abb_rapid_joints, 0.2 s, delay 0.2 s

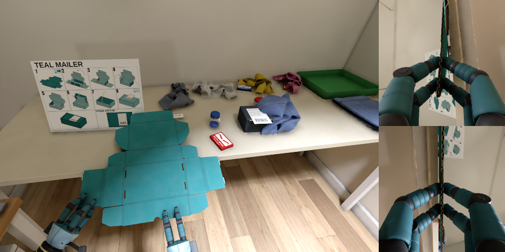R joints 12 12 -77 70 76 76 -57, 440 -2 734, 94 13 32, -32 2 95, 0, tips 19 -6 130, 19 6 130, -19 6 130, -19 -6 130. L joints 18 54 -65 74 43 61 -6, 505 255 767, 77 -58 27, 38 7 -92, 0, tips 19 5 130, 19 -6 131, -19 -7 131, -19 5 130. Torso joints 610. Base. Head -9 38. Camera 138 -12 1323, 78 -12 -62, -15 -99 0
T_ROB_R: MoveAbsJ [12.3,12.1,-77.4,69.9,75.8,75.5,-56.8], vmax, fine, tool0;
T_ROB_R: g_MoveTo 0.0;
T_ROB_R: Set_thumb [18.7,-5.5,129.6];
T_ROB_R: Set_index [18.6,6.3,130.3];
T_ROB_R: Set_middle [-18.6,5.8,130.1];
T_ROB_R: Set_ring [-18.6,-6.1,130.1];
T_ROB_L: MoveAbsJ [17.6,54.4,-64.7,74.5,43.2,61.5,-5.8], vmax, fine, tool0;
T_ROB_L: g_MoveTo 0.0;
T_ROB_L: Set_thumb [18.7,5.5,129.9];
T_ROB_L: Set_index [18.6,-6.4,130.6];
T_ROB_L: Set_middle [-18.6,-6.8,130.7];
T_ROB_L: Set_ring [-18.6,5.0,130.2];
Set_torso [610.0];
Set_base [0.0,0.0,0.0];
Set_head [-8.9,38.0];

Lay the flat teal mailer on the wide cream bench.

T_ROB_R: MoveAbsJ [13.9,3.8,-77.9,50.9,74.2,78.1,-47.2], vmax, fine, tool0;
T_ROB_R: Set_thumb [18.6,20.0,113.1];
T_ROB_R: Set_index [18.6,-34.6,90.9];
T_ROB_R: Set_middle [-18.6,-34.9,91.3];
T_ROB_R: Set_ring [-18.6,34.4,93.6];
T_ROB_L: MoveAbsJ [20.0,45.0,-66.4,58.1,39.3,67.3,-2.4], vmax, fine, tool0;
T_ROB_L: Set_thumb [18.6,-20.4,113.1];
T_ROB_L: Set_index [18.6,35.3,88.8];
T_ROB_L: Set_middle [-18.6,35.1,91.3];
T_ROB_L: Set_ring [-18.6,-34.0,95.2];
Set_base [0.1,0.1,0.0];
